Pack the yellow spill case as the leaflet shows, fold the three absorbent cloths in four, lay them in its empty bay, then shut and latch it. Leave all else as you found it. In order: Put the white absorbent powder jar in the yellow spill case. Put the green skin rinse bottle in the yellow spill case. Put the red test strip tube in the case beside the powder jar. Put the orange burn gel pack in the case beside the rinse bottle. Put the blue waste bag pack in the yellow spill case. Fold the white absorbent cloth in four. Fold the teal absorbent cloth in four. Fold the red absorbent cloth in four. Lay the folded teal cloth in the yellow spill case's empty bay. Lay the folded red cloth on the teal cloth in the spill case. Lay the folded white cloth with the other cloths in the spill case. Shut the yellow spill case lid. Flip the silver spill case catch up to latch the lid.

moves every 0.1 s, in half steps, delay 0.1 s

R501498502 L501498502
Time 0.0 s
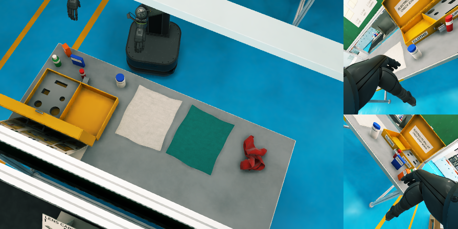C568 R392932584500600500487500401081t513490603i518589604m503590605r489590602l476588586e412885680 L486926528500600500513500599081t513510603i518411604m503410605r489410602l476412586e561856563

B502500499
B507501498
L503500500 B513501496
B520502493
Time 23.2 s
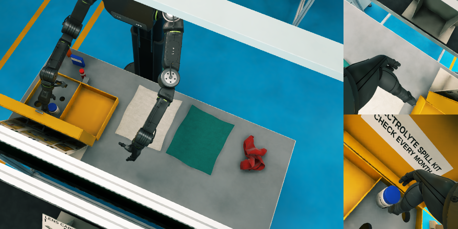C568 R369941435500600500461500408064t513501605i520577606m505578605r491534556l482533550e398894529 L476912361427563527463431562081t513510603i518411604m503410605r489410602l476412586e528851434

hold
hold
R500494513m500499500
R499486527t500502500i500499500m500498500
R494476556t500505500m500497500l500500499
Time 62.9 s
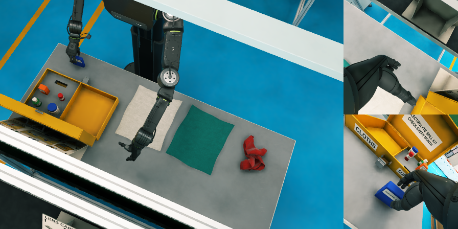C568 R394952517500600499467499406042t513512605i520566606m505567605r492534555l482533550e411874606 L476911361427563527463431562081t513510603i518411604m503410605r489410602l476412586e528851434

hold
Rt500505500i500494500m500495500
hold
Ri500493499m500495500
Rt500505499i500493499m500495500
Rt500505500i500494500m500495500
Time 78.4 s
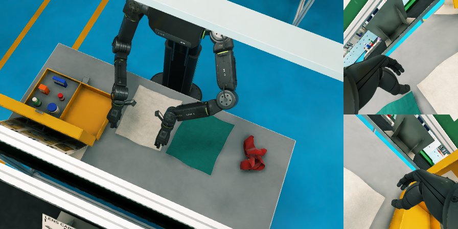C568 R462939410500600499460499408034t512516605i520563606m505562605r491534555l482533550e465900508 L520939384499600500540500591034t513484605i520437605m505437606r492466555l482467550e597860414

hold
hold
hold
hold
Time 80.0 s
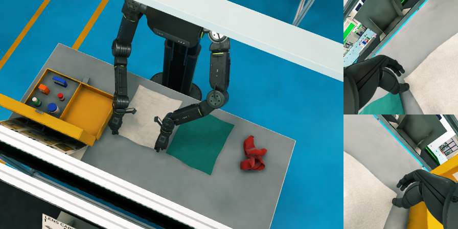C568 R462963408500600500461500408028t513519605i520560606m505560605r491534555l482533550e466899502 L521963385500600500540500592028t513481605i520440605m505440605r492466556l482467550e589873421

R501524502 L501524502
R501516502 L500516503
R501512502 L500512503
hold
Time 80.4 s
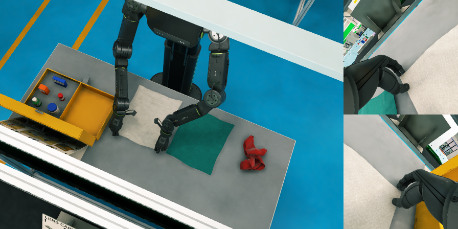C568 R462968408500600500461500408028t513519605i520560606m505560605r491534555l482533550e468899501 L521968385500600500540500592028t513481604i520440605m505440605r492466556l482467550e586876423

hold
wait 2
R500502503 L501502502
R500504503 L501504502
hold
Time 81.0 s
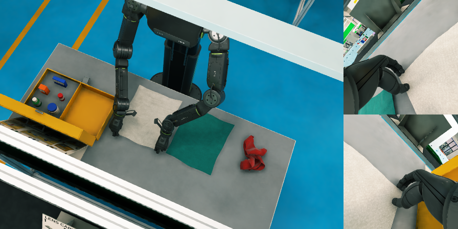C568 R462970408500600500461500408028t513519605i520560606m505560605r491534555l482533550e468899500 L521969385500600500540500592028t513481604i520440605m505440605r492466556l482467550e585877424

hold
hold
Rt500503500i500496500m500497500 Lt500498500i500502500m500502500
Rt500507499i499496499m500497499 Lt500495500m500501500
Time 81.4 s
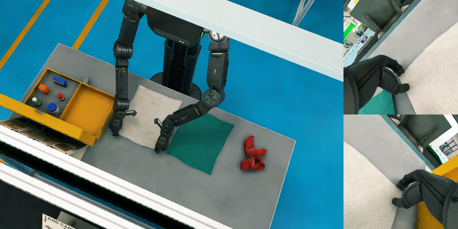C568 R462970408500600500461500408028t513519605i520560606m505560605r491534555l482533550e468899500 L521970385500600500540500592028t513481604i520440605m505440605r492466556l482467550e585877424

Rt501518495i499491498m500492497r500500498l501500498 Lt501484496i500507498m500507498r500500498l500500498
Rt503528490i498487496m499488495 Lt503474491i499513497m500511496
Rt503524490i499488496m499488496r500500497 Lt503474489i499514496m500513495r500500497l501500498
Rt502517492i499490496m500491497l501500498 Lt502482492l501499498
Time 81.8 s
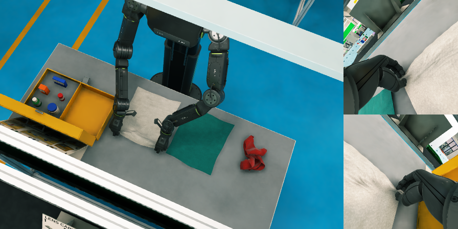C568 R462970408500600500461500408000t514538600i519550603m505550602r492534554l482533548e468899500 L520970385500600500540500592001t514463600i519449603m505449602r492466554l482467549e585877424

Ri499490497m500493498r500500498 Lt501489496i499508498m500506499r500500498
Rt501512494r500500498l500500498 Li498509498m499506499r500500498l500500498
Rt502513494i498489497m500493498r500500498l500500498 Lt501488495i498511497m499507498r500500498l500500498
Rt502515493i498488496m500492497r500500498 Lt501487493i498512496m499508497r500500498
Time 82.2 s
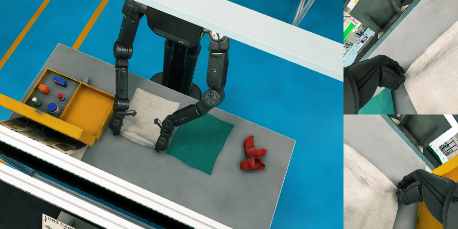C568 R462970408500600500461500408000t514539600i519550604m505547602r492534551l482533546e468899500 L521970385500600500540500592000t514459599i519449604m505453602r492466552l482467546e585877424

Ri498488496r500500498l500500498 Lt502486493i499513496m500508497r500500498l500500498
Rt502517491i498487495m499491496r500501498 Lr500500498
Rt502517491l500501498 Lt502485493m500508497r500499498l500499498
Rr500501498 Lt501484492i497513495m500508496
Lt501483491m500509496
Rr500501499l500501499 Li497514495r499499499l500499499
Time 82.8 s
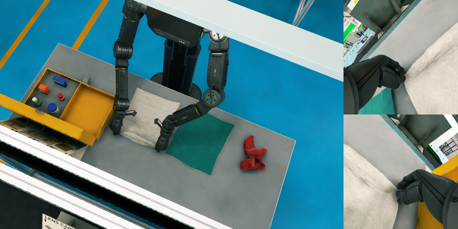C568 R462970408500600500461500408000t514539601i519549605m504546603r492535548l482534543e468899500 L521970385500600499540501592000t515459600i520451605m505455603r492466548l482466543e585877424

Ri498486495
R501498504 L503498503
R502492506t502518491r499501499 L502492506t501482490i496514494m499509495r500499499
R504478512m500491496 L504480512
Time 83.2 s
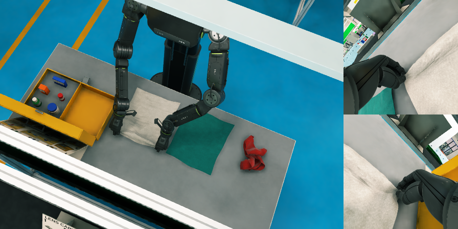C568 R462970408500600500461500408000t514538601i519549605m504546603r492535547l482535542e468899500 L521970385500600499540500592000t515460601i521452605m506456603r491465547l482465543e585877424

R508460519 L508462519e527478483
R511446530t502519490i499485494 L511448527e538470480
R515440534m500490495 L516440533
R516440539i498485494 L516438536
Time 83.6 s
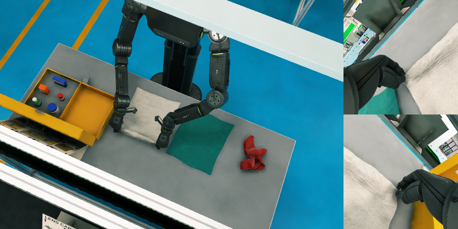C568 R463964411500600500461500408000t514539601i520548605m504545603r491536547l482535542e467900504 L522964388500600499540501592000t515460601i519451605m506456603r492464547l482465542e589875422

R517442540t502519490 L519440539
R517442540 L517442540
R518444542t502520489 L517444543
R519446546m500490495 L516448546
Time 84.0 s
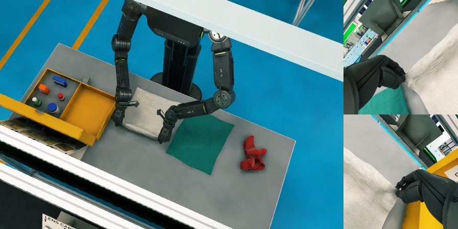C568 R466955417500600500461500408000t514539602i521547605m504545603r491536547l482535542e465901512 L524955394500600499540501592000t515460601i519451605m506456603r492464547l482465542e597870420

R521448548 L519450549e532478495
R521452552 L520454553
R522458556498500501500 L521456555500500500500
R524464558494500502500 L522462559496500501500
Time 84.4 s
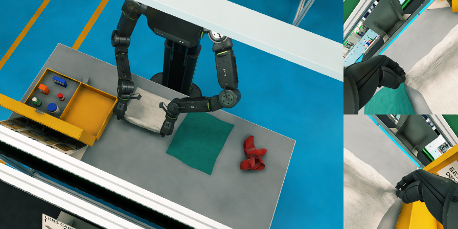C568 R469947424500600500461500408000t514539602i521547605m504545603r491536547l482535542e464902519 L527947401500600499540501592000t515460601i519451605m506456603r492464547l482465542e603867419

R525468562488500504500e497500567 L523466561488500504500
R524472565481500508500e502498578 L524472565481500508500
R525476570475500510500e506494590 L527476568476500512500
R525480562475500510500 L525480562474500513500
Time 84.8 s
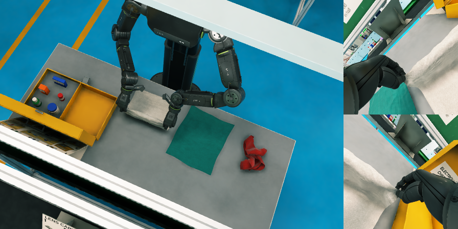C568 R472942433497600493461492408000t514539602i521547605m504545603r491536547l482535542e464902530 L531942410498600493539508592000t515460601i519451605m506456603r492464547l482465542e608867421

R520486551479500509500 L519486549478500510500
R514492533485500507500 L512490534485500507500
R507496518
Ri496486494
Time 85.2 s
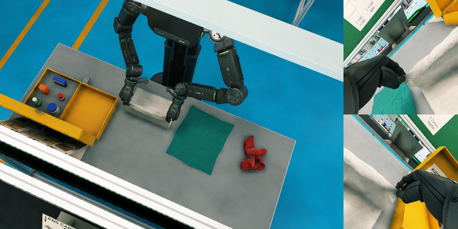C568 R475940440492598482461480410000t514539602i521547605m504544603r491536547l482535542e466901542 L533940417492598482539520590000t515460601i519451605m506456603r492464547l482465542e612870424

L501500502498500501500
L501500502
hold
hold
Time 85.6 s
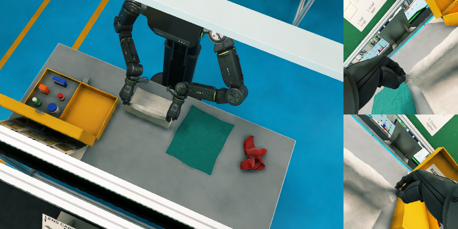C568 R475940441492598481461479410000t514539602i522547605m504544603r491536547l482535542e466901543 L533940417492598481539521590000t515460601i519451605m506456603r492464547l482465542e612871425

hold
R502500509497498500500 L502500509497500500500
R505504519496496501500 L507502518496502501500
R510508535491494502500 L513508538493506503500
R517514553488492504500 L518512555489508506500i498515494e524528532
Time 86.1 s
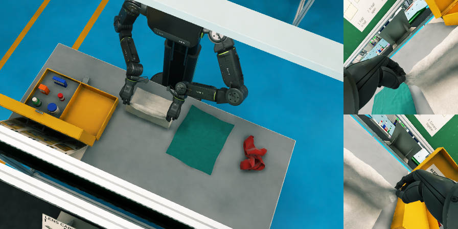C568 R475940441492598480462479410000t514539602i522547605m504544603r491536547l482535542e466900544 L534940418492598480539522590000t515460601i519451605m506456603r492464547l482465542e612871425

R520518563487490506500 L524518568487510506500e529538546
R521524568487490506500 L525522572487510506500e532542556
R523528566 L525528570e529542559
R523534564494496502500 L523532566494504502500e528540560
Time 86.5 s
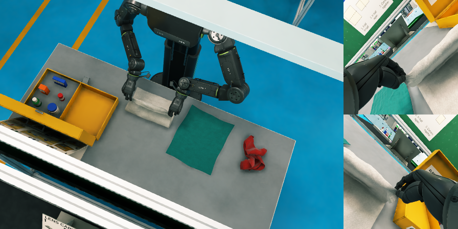C568 R478942450490596474467472410000t514539602i522547605m504544603r491536547l482535542e467897554 L537942427488596475542528586000t515460601i518451605m506456603r492464547l482465542e616876431

R522540559 L522538562497502503500e523540561
R520546556 L521542560e521538560
R519550552 L521548558t502481490e518536560
R516552549 L520552553e513534561
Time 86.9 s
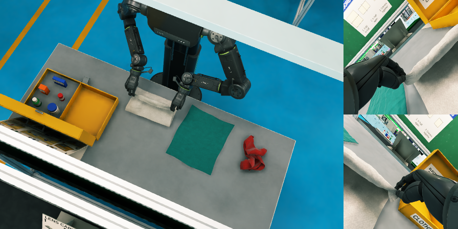C568 R481948459490595471469469410000t514539602i522547605m504544603r491536547l482535542e472894563 L540948437486595473543531585000t515460601i518451605m506456603r492464547l482465542e620883441

R515556544 L520556551e512532562
R514558543497500500500 L519558549498502501500m498509495e510532564
R513558541490498503500 L518560545491502505500e507532566
R514558540482496507500e576496521 L516560541483506508500i499516493e501532568
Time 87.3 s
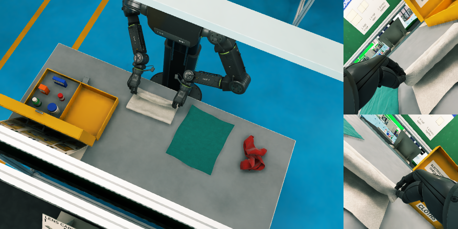C568 R484957466490595470469469410000t514539602i522547605m504544603r491536547l482535542e477893567 L543956445486595472543531585000t515460601i518451606m506456603r492464547l482465542e622888450

R513550536482494507500e563496514 L515552534482506509500i499516493e499528560
R514540527485492504500e538498505 L511540527483506508500t502481489e498520548
R508526517491494502500e517500502 Le498512530
R503512507e507500499 L502512509
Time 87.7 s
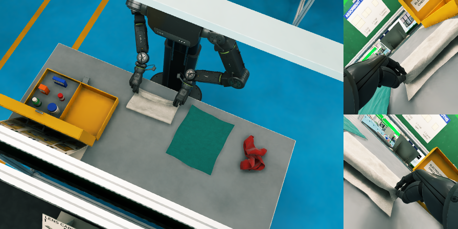C568 R485965471488592462472460413000t514539602i522547605m504544603r491536547l482535542e487893569 L545965450481592465544540580000t516459601i521452605m505458603r492464547l482465542e622892460

Re503500500
hold
hold
hold
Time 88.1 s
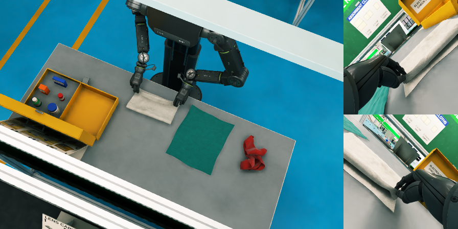C568 R486966472488591460473458413000t514539602i522547605m504544603r491536547l482535542e488893569 L546966451480591463544542579000t515459601i521452605m505458602r492464547l482465542e622893462

R500500500
hold
L499500498
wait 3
R500498500t502520489 L500498500t501481490
R500496500t501514494i496490496m500494497r500500501l500500501 L498496501t500488494i497512495m500504498r500500501l500500501e508500509
R500492500t499497500i498501499m501504500r500499503l501499504 L500492500t498505500i499501498m500494501r500501505l501502504e511498514
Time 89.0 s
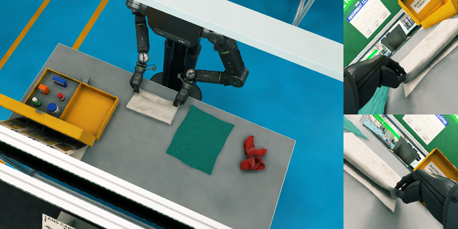C568 R486966472488591460473458413000t514539602i522547605m504544603r491536547l482535542e488893569 L545966451480591463544542579000t515459601i521452605m505458602r492464547l482465542e622893462

R500490500t498480503i499512500m501516502r501498507l501497505 L500490500t497522503i499489500m501482503l501502506e513498516
R500492500498500501500t498474503i500517500m501520502r500499505l501498506 Lt497528503i499484500m500479503r500501507
Rt499475502i499516500m501518501 Lt498526502i499484500m500481501l500501503
R498498501t500489500i499508500m500508500r500500502 Lt499511501i500493500m500492500r500501503
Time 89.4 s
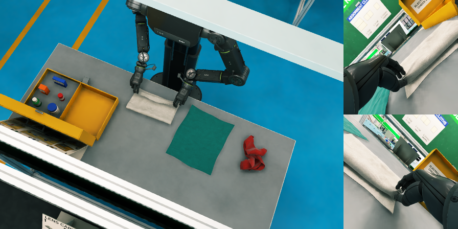C568 R486965472488591460473458413019t513525604i521556605m505557605r492534552l482532547e489892570 L546965451480591463544542579019t513475604i520443605m505443605r492465552l482467548e624893464

Rt500498500i499502500m500501500 Lm500498500l500500502
Ri499499500r500500502l500500501 Lt500498500
Li500501500
Ri500499500r500500501
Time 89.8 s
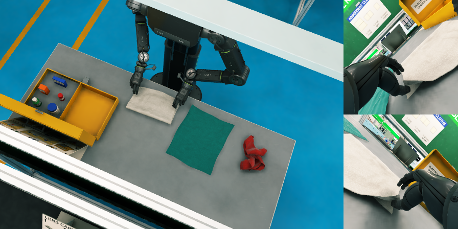C568 R486965472487590459473457414037t513514605i520564605m505564605r492534554l482532549e488892570 L545965450480591463544542579038t512486605i520436605m505436605r492466555l482467550e624893464

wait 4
R499500498
hold
hold
R500500500
hold
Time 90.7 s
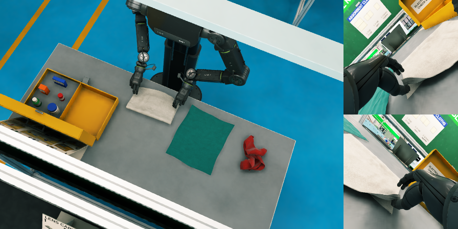C568 R486965471487590459473457414036t513515605i520563605m505564605r492534555l482532550e488892570 L545965451480591463544542579036t512485604i520436605m505436605r492466555l482467550e624893464

hold
Rt500506500i500495500m500495500 Lt500496500i500505500m500505500
hold
Rm500495500 Lt500496500i500505500m500505500
Rt500505500i500496500m500495500 Lt500496500i500505500m500505500
Rt500505500i500496500m500495500 Li500505500m500505500
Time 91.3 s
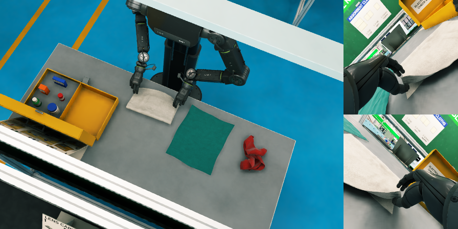C568 R486965472487590459473457414026t513520605i520559605m505559605r492534555l482532550e488892570 L545965451480591463544542579027t513481604i520442605m505441605r492466555l482467550e624893464

Rt500505500i500496500m500495500 Lt500497500i500505500m500505500
Rt500505500i500496500m500495500 Lt500496500i500505500m500505500
Rt500505500i500496500m500495500 Lt500496500i500505500m500505500
Rt500505500i500496500m500495500 Lt500496500i500505500m500505500
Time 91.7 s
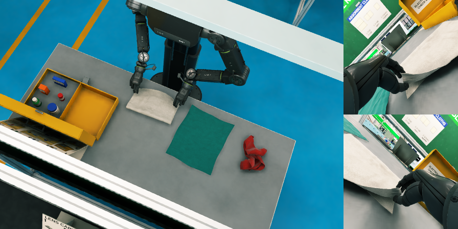C568 R486965472487590459473457414015t513526605i520554605m505552605r492534555l482532550e488892570 L545965451480591463544542579017t513477604i520448605m505447605r492466555l482467550e624893464

Rt500506500i500495500m500495500 Lt500496500i500505500m500505500
Rt500506500i500495500m500495500 Lt500496500i500505500m500505500
Rt500506500i500495500m500494500 Lt500496500i500506500m500505500
Rt500506500i500495500m500494500 Lt500496500i500506500m500505500
